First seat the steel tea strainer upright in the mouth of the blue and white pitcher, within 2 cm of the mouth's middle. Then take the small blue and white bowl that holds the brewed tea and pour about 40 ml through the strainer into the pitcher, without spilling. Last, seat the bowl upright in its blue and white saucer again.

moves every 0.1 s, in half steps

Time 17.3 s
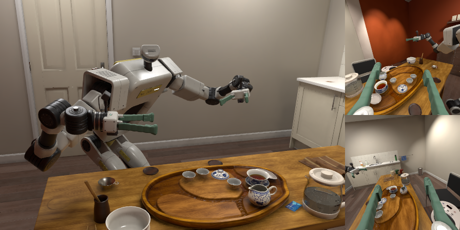C517 R488580480599507515515498401124e374626508 L583593613455507411414525545124e574616738

hold
R500496500 L500496500
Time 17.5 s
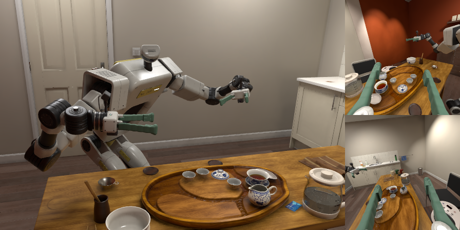C517 R488580480599507515515498401124e374626508 L583593613455507411414525545124e574616738

R500486500e492482502 L500486500e498480506
R499474502e486466503 L499474502e498462511
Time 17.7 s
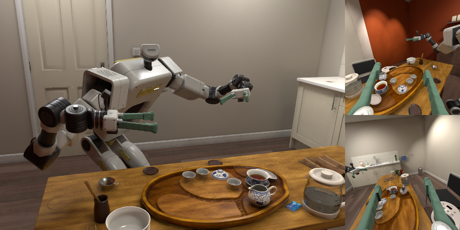C517 R488579480599507515515498401124e373624508 L583592613455507411414525545124e574615739

R497462501e486456503 L499460502e498450511
R497454501e488452500 L497454501500500500500e498448506
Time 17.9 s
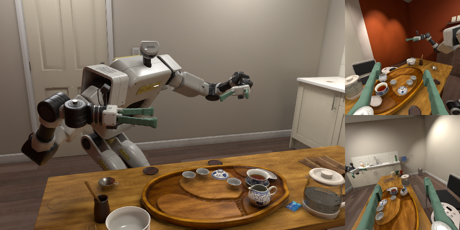C517 R488573481599507515515497401124e372619508 L582586613455507411414525545124e574609740

R500448500e489448498 L500448500e499446504
R500452500e492450497 L500452500e501448503
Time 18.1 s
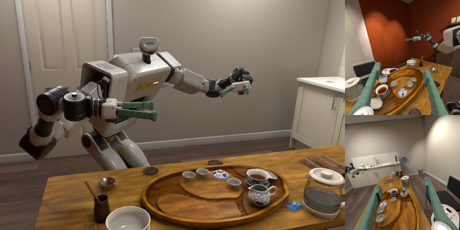C517 R488569481599507515515497401124e371613508 L582582613455507411414525545124e574603740

R500458500e493456500 L502456501e499452502
R500462500e494460501 L500462500e496456502
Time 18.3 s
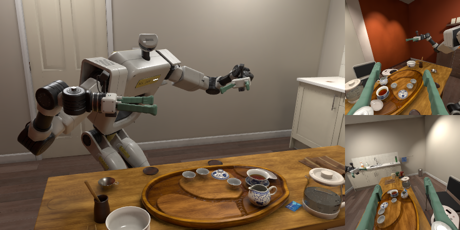C517 R488563481599507515515498401124e370608507 L582576613455507411414525545124e574598740

R500460500498500499500e494460501 L501462498e496456502
R500458500e494458501 L501460498e498454503
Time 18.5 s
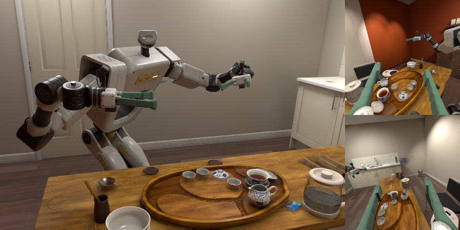C517 R488558481599507515515497401124e369603507 L582571613455507411414525545124e573593741

R500458500e496458499 L500458500e498454503
R500462500e497460501 L499462502e498456503
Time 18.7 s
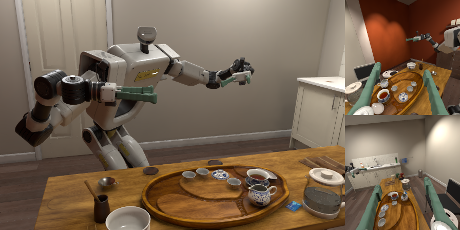C517 R488554481599507515515497401124e369599507 L582567613455507411414525545124e573588741

R500464500e496460502 L500462500e496456502
R500460500e494456501 L500458500e496452502
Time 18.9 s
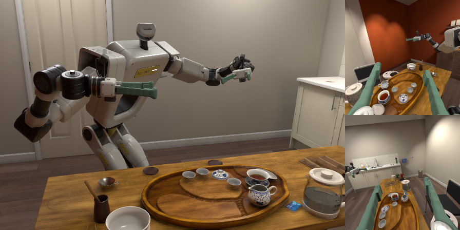C517 R488550481599507515515497401124e369594507 L582563613455507411414525545124e573583741

R501454498e496452499 L500454500e499450502
R501458498e496454499 L500458500e496450502
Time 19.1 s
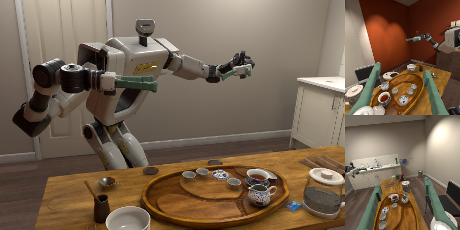C517 R488545480599507515515497401124e368589507 L582557613455507411414525545124e572577741

R500458500e494454501 L500460500e496448502
R500462500e492456505 L500464500e495450504
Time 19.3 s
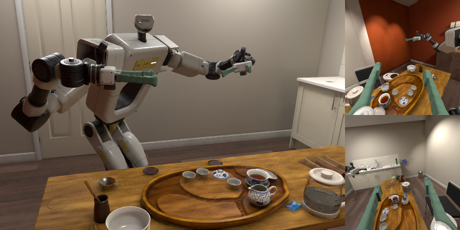C517 R488540480599506515515497401124e368584507 L582553613455507411414525545124e572572742

R500474500e491460506 L503474499e492454505
R501488498502500501500e491472506 L501488498e495468504
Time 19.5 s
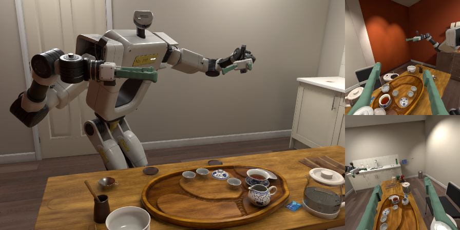C517 R488538480599507515515497401124e367579508 L583551613455507411414525545124e571567742

R503498499 L500498500e498486503
hold
